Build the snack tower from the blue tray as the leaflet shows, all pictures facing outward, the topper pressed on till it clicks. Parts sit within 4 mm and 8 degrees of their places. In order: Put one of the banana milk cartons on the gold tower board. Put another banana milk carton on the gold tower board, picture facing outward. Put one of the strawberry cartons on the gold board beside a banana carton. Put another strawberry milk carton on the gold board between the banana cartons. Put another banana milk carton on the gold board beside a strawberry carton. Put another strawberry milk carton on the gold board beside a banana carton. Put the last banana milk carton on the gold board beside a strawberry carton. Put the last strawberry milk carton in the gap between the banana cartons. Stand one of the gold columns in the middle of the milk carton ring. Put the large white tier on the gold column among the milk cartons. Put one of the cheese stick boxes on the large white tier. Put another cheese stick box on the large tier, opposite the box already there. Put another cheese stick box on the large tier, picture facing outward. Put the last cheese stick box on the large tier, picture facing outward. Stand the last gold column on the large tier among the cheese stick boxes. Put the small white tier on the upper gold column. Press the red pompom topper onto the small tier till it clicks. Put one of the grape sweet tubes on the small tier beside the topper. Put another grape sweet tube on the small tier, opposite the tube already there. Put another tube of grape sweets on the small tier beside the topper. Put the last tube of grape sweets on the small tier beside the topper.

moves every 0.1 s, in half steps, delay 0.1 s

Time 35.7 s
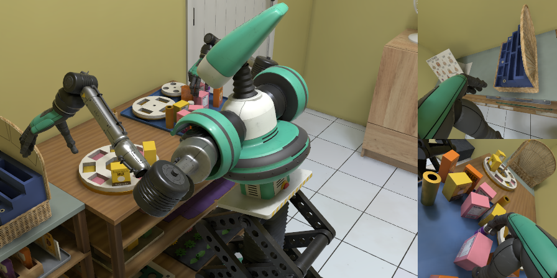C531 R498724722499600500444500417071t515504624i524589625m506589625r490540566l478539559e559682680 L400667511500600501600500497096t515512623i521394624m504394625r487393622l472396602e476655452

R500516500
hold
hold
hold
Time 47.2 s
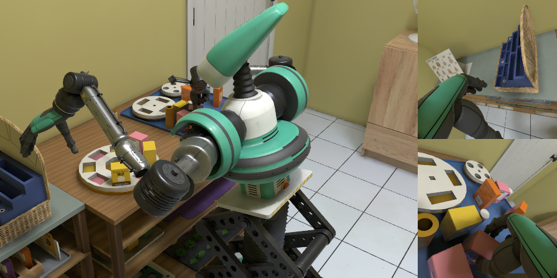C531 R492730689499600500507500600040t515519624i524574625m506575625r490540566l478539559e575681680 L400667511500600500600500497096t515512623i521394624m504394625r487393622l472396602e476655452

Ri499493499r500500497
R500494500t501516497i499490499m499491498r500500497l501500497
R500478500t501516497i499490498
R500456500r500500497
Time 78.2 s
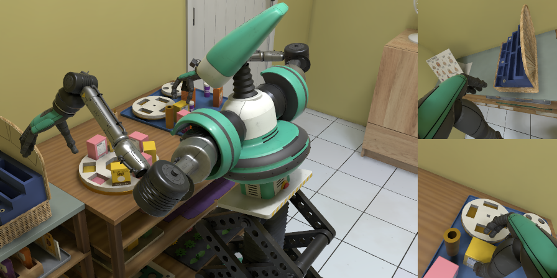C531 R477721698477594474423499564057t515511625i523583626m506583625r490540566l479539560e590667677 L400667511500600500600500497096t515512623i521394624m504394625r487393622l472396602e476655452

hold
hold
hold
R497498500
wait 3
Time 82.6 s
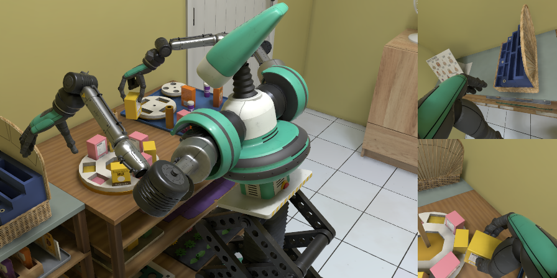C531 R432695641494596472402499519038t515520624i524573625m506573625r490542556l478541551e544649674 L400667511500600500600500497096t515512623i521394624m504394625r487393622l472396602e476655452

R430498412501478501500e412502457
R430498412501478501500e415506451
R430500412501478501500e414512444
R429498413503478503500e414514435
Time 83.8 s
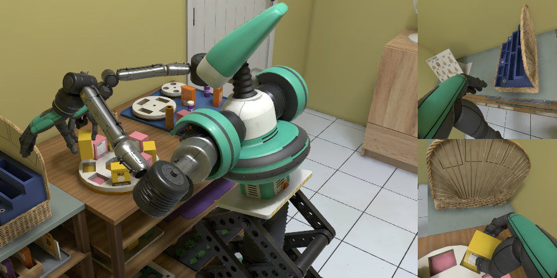C531 R398712597505597475402500480038t515520624i524573625m506573625r490542556l478541551e500665640 L400667511500600500600500497096t515512623i521394624m504394625r487393622l472396602e476655452

R501548501
R500524500
hold
hold
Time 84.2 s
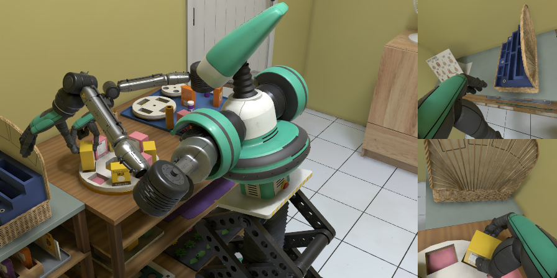C531 R398721598505597475402500480038t515520624i524573625m506573625r490542556l478541551e500672641 L400667511500600500600500497096t515512623i521394624m504394625r487393622l472396602e476655452

R503498500
hold
hold
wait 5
R501502499501498501500
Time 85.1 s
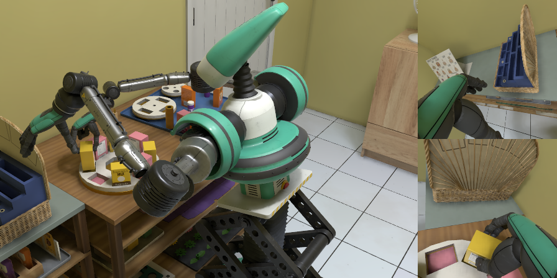C531 R398721598504597476402500480038t515520624i524573625m506573625r490542556l478541551e500672641 L400667511500600500600500497096t515512623i521394624m504394625r487393622l472396602e476655452

R501506499
R503510500501498501500
R501510499
R502508496
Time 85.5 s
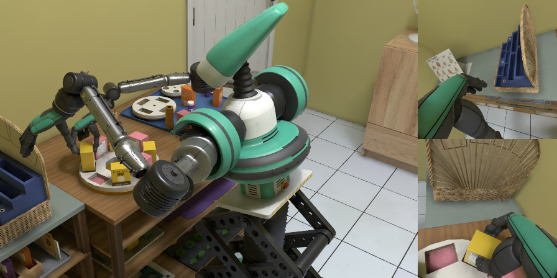C531 R398723598504597476402499479038t515520624i524573625m506573625r490542556l478541551e500673641 L400667511500600500600500497096t515512623i521394624m504394625r487393622l472396602e476655452

R502504493
R500504500493500498500
R500506508487500498500
R500510514486502497500
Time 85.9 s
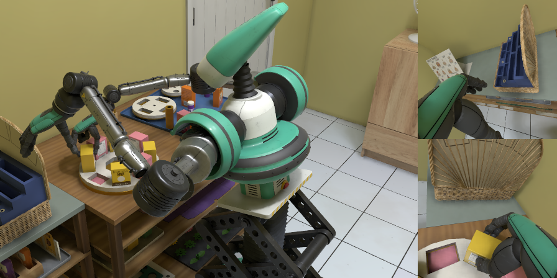C531 R398724597504597475402499479038t515520624i524573625m506573625r490542556l478541551e500674641 L400667511500600501600500497096t515512623i521394624m504394625r487393622l472396602e476655452

R500512511490500498500
R500510506494500500500
R500508503
hold
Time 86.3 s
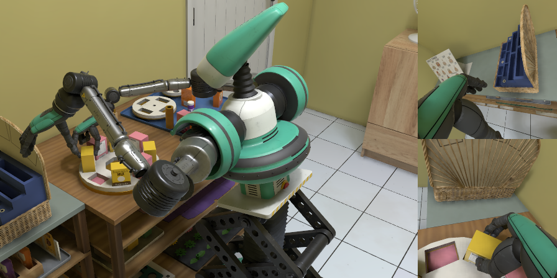C531 R398727599506595468402499479038t515520624i524573625m506573625r490542556l478541551e501678641 L400667511500600500600500497096t515512623i521394624m504394625r487393622l472396602e476655452

hold
Rt500518496m500491498r500501499
hold
R500500500t500514498i499493499m500493499
Rt500505499i500497499m500498499r500499500
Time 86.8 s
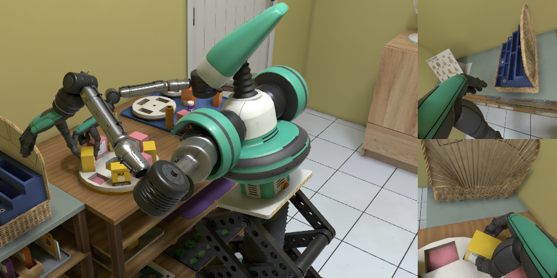C531 R398727599505594468402499480038t515520624i524573625m506573626r490543556l478541551e501678641 L400667511500600501600500497096t515512623i521394624m504394625r487393622l472396602e476655452

Rt500499500i500501500m500501500
Rt500499500i500501500
Rt500498500i500502500m500502500
Rt500498500i500502500m500502500
Rt500496500i500505500m500505500r500500502l500499501
Rt500497500r500499504l501498503
Rr500499507l500498505
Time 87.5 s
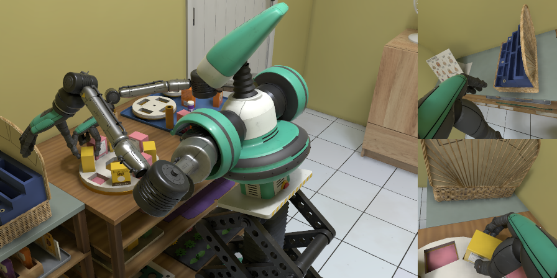C531 R398727599505594468402499480047t515515624i524578625m506578626r490542557l478541551e500678641 L400667511500600500600500497096t515512623i521394624m504394625r487393622l472396602e476655452

hold
R501494499t500498500i500502500m500502500r500499504
R501472499t500497500i500504500m500504500r500499503l501500502
R503448503i500503500r500500502
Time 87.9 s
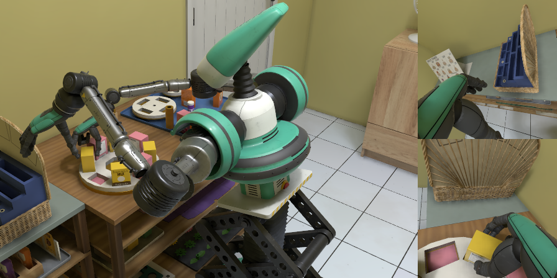C531 R398727599505594468402499480052t515513624i524580625m506580626r491540563l478539556e501678641 L400667511500600500600500497096t515512623i521394624m504394625r487393622l472396602e476655452

R512428510503498500500r500500502
R526424522506494500500t500499500l500500502e519454534
R548446542511488503500
R569478561514486503500
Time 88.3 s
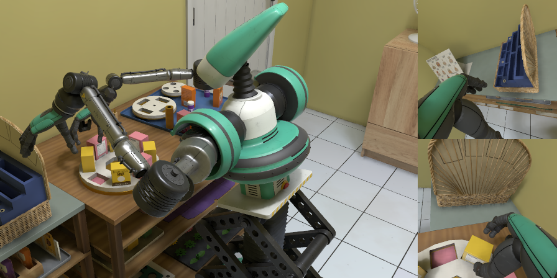C531 R401713602505595471403498477056t515511624i524582625m506583626r491540566l479539558e502672645 L400667511500600501600500497096t515512623i521394624m504394625r487393622l472396602e476655452

R580496570517484503500l500500501
R583498570518482505500e572488573
R582500569518482505500e572488564
R582500569518482505500e575490559
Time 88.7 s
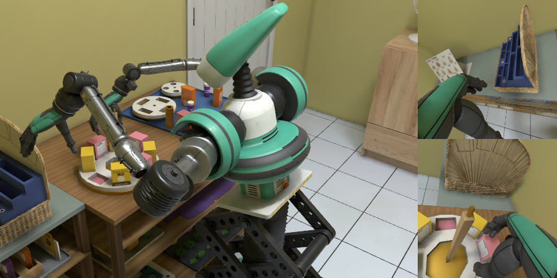C531 R417712617504599484406498466057t515511624i524582625m506583626r491540566l479539559e515668661 L400667511500600501600500497096t515512623i521394624m504394625r487393622l472396602e476655452

R582502569518482505500e578498553
R583502570517482506500e582500549
R583502570517482506500e585500543
R583502570517482506500e588504538
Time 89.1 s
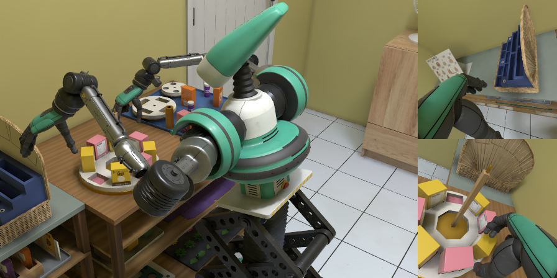C531 R434712631500600496411498455057t515511624i524582625m506583626r491540566l479539559e531667672 L400667511500600501600500497096t515512623i521394624m504394625r487393622l472396602e476655452

R583500570515482507500e590506531
R583502570515482507500e593508525
R583506570515482507500e594508518
R583506570515482507500e597512512
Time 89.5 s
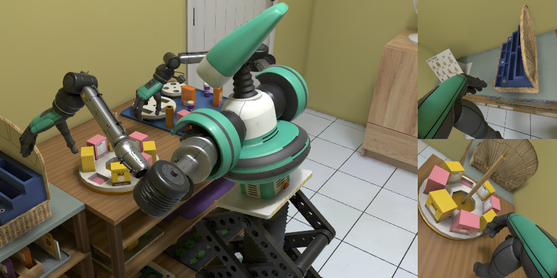C531 R450712646493599508417499444057t515511624i524582625m506583626r491540566l479539559e550668679 L400667511500600501600500497096t515512623i521394624m504394625r487393622l472396602e476655452

R582504571515482510500e599510505
R583508570515482510500e598512498
R583508570515482510500e596510491
R583508570512482510500
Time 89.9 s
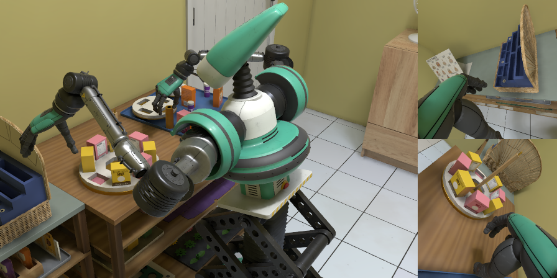C531 R466713661484597517424499434057t515511624i524582625m506583626r491540566l479539559e571670681 L400667511500600501600500497096t515512623i521394624m504394625r487393622l472396602e476655452

R577512567512484510500
R568516560511486509500
R546530539508490506500
R524540519
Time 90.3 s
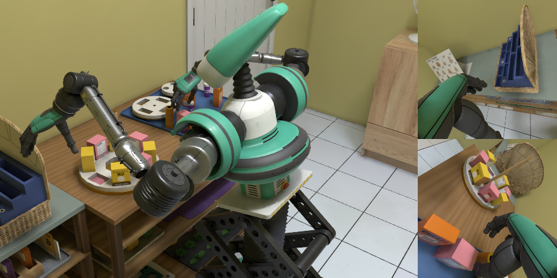C531 R481716674475594523432500427057t515511624i524582625m506583626r491540566l479539559e589672677 L400667511500600501600500497096t515512623i521394624m504394625r487393622l472396602e476655452

R506530506
R500512503
hold
hold
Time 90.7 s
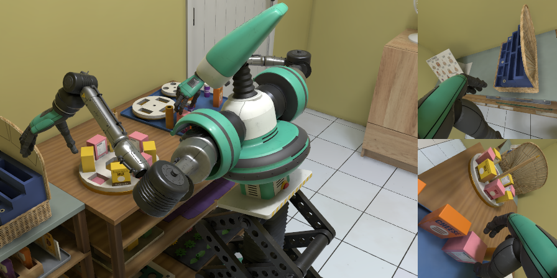C531 R482721676474594524433500426057t515511624i524582625m506583626r491540566l479539559e592673676 L400667511500600501600500497096t515512623i521394624m504394625r487393622l472396602e476655452

R501520499
R500540500
R500548500
R501538501
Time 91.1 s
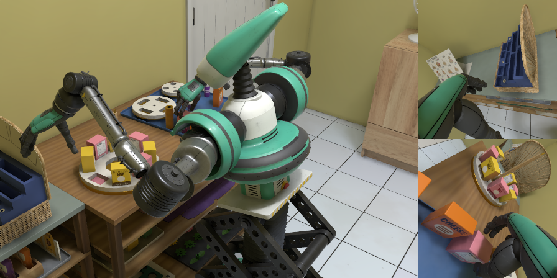C531 R482726676474594524433500426057t515511624i524582625m506583626r491540566l479539559e591674676 L400667511500600500600500497096t515512623i521394624m504394625r487393622l472396602e476655452

R503522500
hold
R500500500
Rt500503500i500497500m500497500
Rt500508500i500492500m500491500
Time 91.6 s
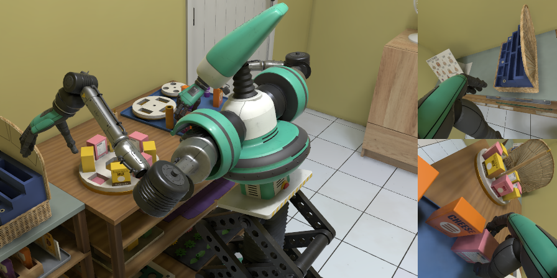C531 R482730676474594524433500426057t515511624i524582625m506583626r491540566l479539559e591675676 L400667511500600501600500497096t515512623i521394624m504394625r487393622l472396602e476655452

Rt500512500i500488500m500487500
Rt500511500i500489500m500489500
Rt500503500i500499500m500499499
Rt500509498i499498499m500498498r499500498l500501498
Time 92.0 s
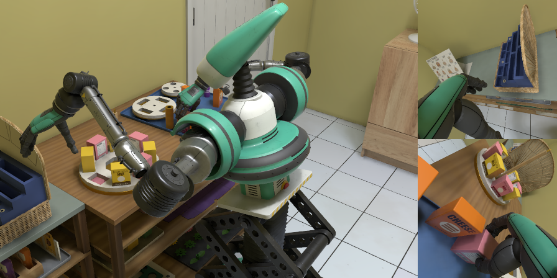C531 R482730676474594524433500426040t515519625i524573626m507573626r491540566l479539559e591675676 L400667511500600500600500497096t515512623i521394624m504394625r487393622l472396602e476655452

Rt501516496i499495498m499495497r500500497l501500497
Rm499493498l501500497
R500496500t501516496i499490498m500490497r500500497l501500498
R501478499t501516497r500500497l500500498
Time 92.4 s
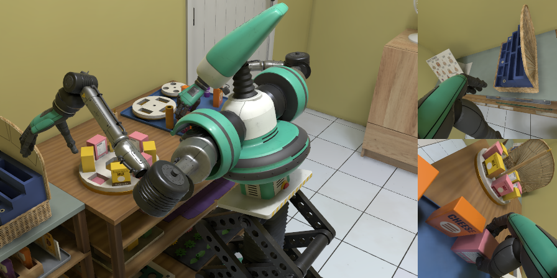C531 R482730676474594524433500426038t515521624i524574625m506574625r490540563l479539557e591675676 L400667511500600500600500497096t515512623i521394624m504394625r487393622l472396602e476655452

R500454497l500500498
R499430496r500500497l500500498
R499412493
R497398489m499491498r500501497l500501498e499476501
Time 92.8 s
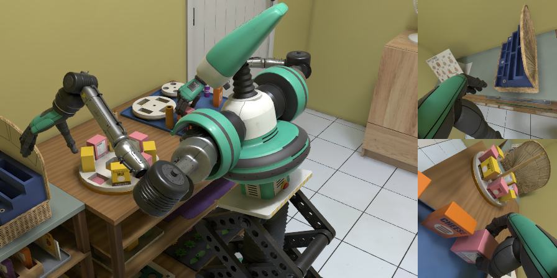C531 R482722676474594524433500426038t515520624i523573625m507573625r491540560l479539554e592674676 L400667511500600500600500497096t515512623i521394624m504394625r487393622l472396602e476655452

R493394479499498501500
R486412453
R479442426500498503500r499501499l500501499
R473470404500496503500
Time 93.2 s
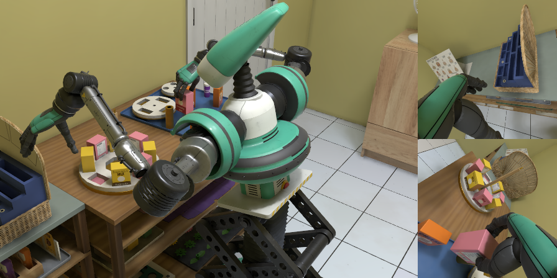C531 R481703670473594523433499425038t515520624i523573625m506573625r491541558l479540552e590670677 L400667511500600500600500497096t515512623i521394624m504394625r487393622l472396602e476655452

R469488394498496504500
R466496392498496504500m500492498r500501499l500501499e456486512
R466498392500496506500
R463498392500496506500
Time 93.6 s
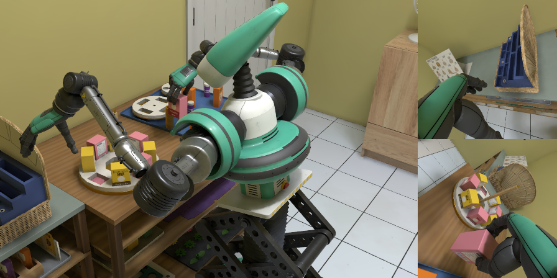C531 R475699650471593522435498424038t515520624i523573625m506573625r490541557l478541552e583668679 L400667511500600500600500497096t515512623i521394624m504394625r487393622l472396602e476655452

R459500393497496506500
R455498397497496506500
R453498398498494504500e407482500
R446496400500494506500e400476493
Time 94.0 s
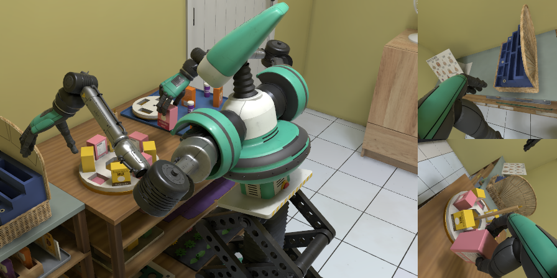C531 R466699628467592521437495422038t515520624i523573625m506573625r490542556l478542551e567666681 L400667511500600500600500497096t515512623i521394624m504394625r487393622l472396602e476655452

R439496404498496507500e393480483
R433496409498496507500e395484476
R429498413497496506500
R420496421498496504500
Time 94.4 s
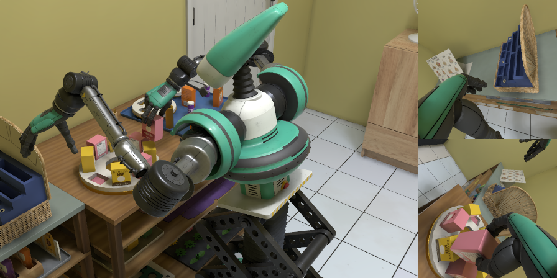C531 R454699607463591519440493420038t515520624i523573625m506573625r490542556l478542551e545661677 L400667511500600500600500497096t515512623i521394624m504394625r487393622l472396602e476655452

R414498427500496506500
R407498437498496507500e409500448
R402498444498496507500e418498443
R398496453498496507500
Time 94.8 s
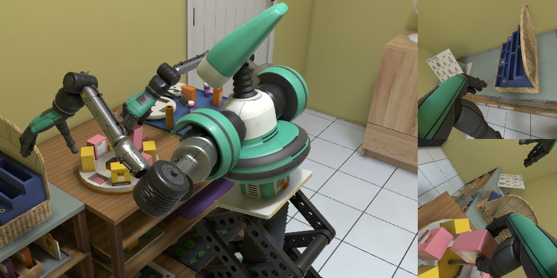C531 R437699592461590517443490418038t515520624i523573625m506573625r490542556l478542551e524661667 L400667511500600500600500497096t515512623i521394624m504394625r487393622l472396602e476655452

R399502461
R416534472498498504500
R438566484498498504500
R465584495e481542483
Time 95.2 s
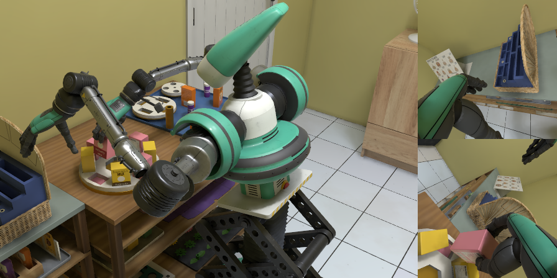C531 R418701582458590515445488417038t515520624i523573625m506573625r490542556l478542551e510663655 L400667510500600500600500497096t515512623i521394624m504394625r487393622l472396602e476655452

R482582501e490538493
R493568504e497532497
R499550501t500517496r500501499e500526500
R501524501e501512501
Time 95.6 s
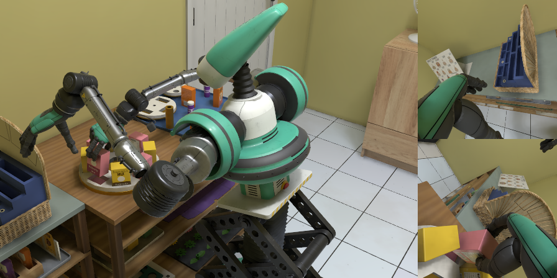C531 R412718581457589514446487417038t515520624i523573625m506573625r490542556l478542551e507671652 L400667511500600500600500497096t515512623i521394624m504394625r487393622l472396602e476655452

hold
R500498503
hold
hold
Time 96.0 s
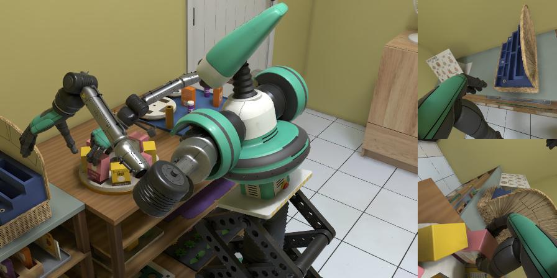C531 R412721582457589515446487417038t515520624i523573625m506573625r490543556l478542551e507673652 L400667511500600500600500497096t515512623i521394624m504394625r487393622l472396602e476655452

hold
R500502500501500501500
R500508500503500503500
R500512497
R501510499
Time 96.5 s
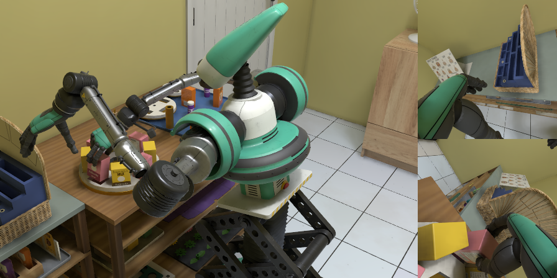C531 R412722582456588515446487417038t515520624i523573625m506573625r490543556l478542551e507673652 L400667511500600500600500497096t515512623i521394624m504394625r487393622l472396602e476655452

R506506500
R508504503501500499500
R499504499505500487500
R487506495508500479500
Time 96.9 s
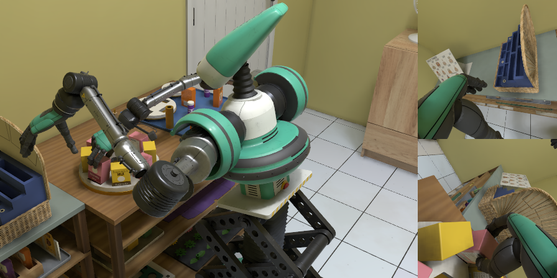C531 R413724582456588516446488417038t515520624i523573625m506573625r490543556l478542551e507674652 L400667511500600501600500497096t515512623i521394624m504394625r487393622l472396602e476655452

R482510492508500479500
R486514494506500483500
R493510496e489518480
R499506499e496522493
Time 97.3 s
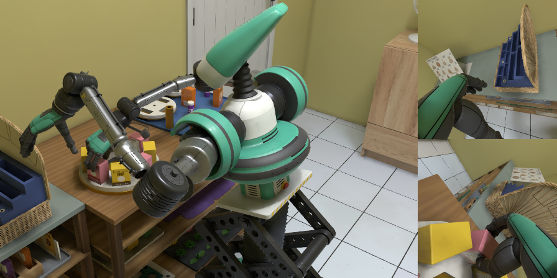C531 R410727581468593520445500417038t515520624i523573625m506573625r490543556l478542551e502673645 L400667511500600500600500497096t515512623i521394624m504394625r487393622l472396602e476655452

R500502500
hold
hold
hold
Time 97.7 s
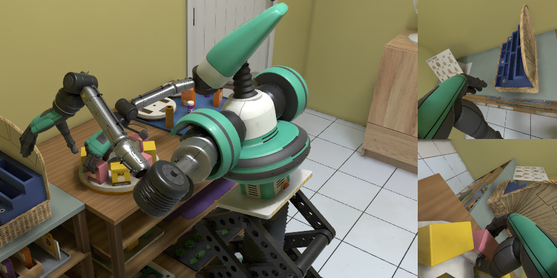C531 R410728581469593521445500417038t515520624i523573625m506573625r490543556l478542551e502676644 L400667511500600500600500497096t515512623i521394624m504394625r487393622l472396602e476655452

R500500500t500509499i500496500m500496499
Rt501500500i500499500m500499500
Rt500499500i500501500m500501500
Rt500499500i500502500m500502500
Rt500498500i500502500m500502500
Rt500498500i500503500m500503500
Rt500496500i500504500m500504500r500499504l501498502
Ri500503500l500499503
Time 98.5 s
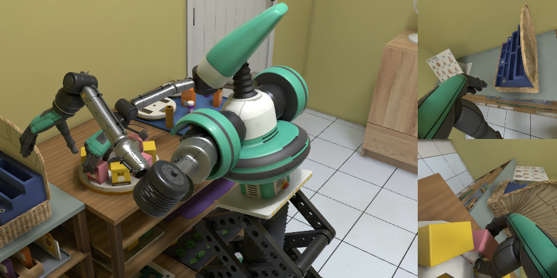C531 R410728581469593521445500417045t515517624i524577625m506577626r490543556l478542551e502676644 L400667511500600500600500497096t515512623i521394624m504394625r487393622l472396602e476655452

Rt500498500r500498507l501498506
Rr500499504l500499504
R501484501t500496500i500504500m500504500
R501458501r500500502l500500502
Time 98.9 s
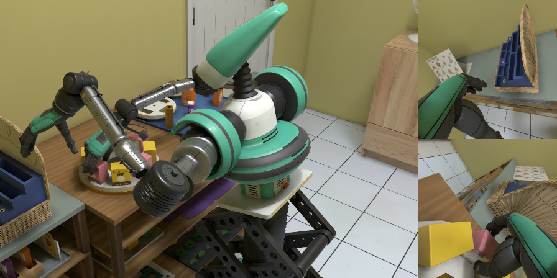C531 R410728581469593521445500417050t515514624i524579625m506579626r490541562l478540556e502676644 L400667511500600500600500497096t515512623i521394624m504394625r487393622l472396602e476655452

R511438500499500499500t500504500i500498500m500497499r500500503l501499503
R531430504499502496500t501512499i500493500m500493499r500500502l501500501
R558444511496506493500t500504500i500496500m500496500r500500502l500500502
R583470521493510490500t500506500i500497500m500497500l500500501e544474558
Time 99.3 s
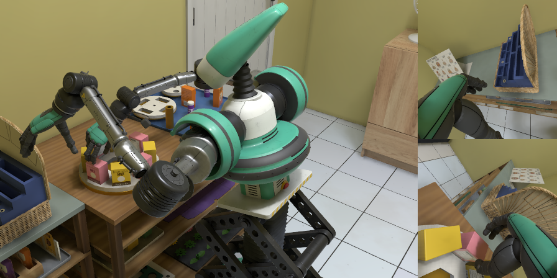C531 R414716581471593520444501417043t515519624i524577625m506577625r490541565l479539559e503672646 L400667511500600501600500497096t515512623i521394624m504394625r487393622l472396602e476655452

R598492531490514487500t500496500i500501500m500501500
R602498541489516486500t500497500m500501500
R596500552488516484500
R587502563488516484500e578502564
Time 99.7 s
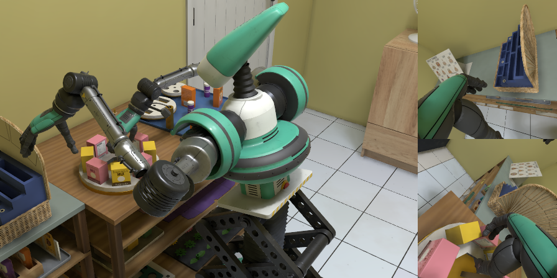C531 R434713588480597516436499423045t515517624i524577625m506577625r490541566l479539560e514668659 L400667511500600501600500497096t515512623i521394624m504394625r487393622l472396602e476655452

R579502574486516483500e582504560
R567500585486518483500e588508555
R556502593485518484500e588514546
R544500602485518484500e585512538
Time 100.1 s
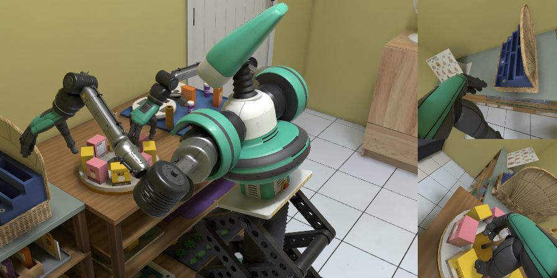C531 R448714601490599509429499430046t515516624i524577625m507578625r490541566l479539560e530670672 L400667511500600501600500497096t515512623i521394624m504394625r487393622l472396602e476655452

R534502606483518483500e581514530
R523500611483518485500e569514520
R515500612482518487500e560512514
R513502612482518487500
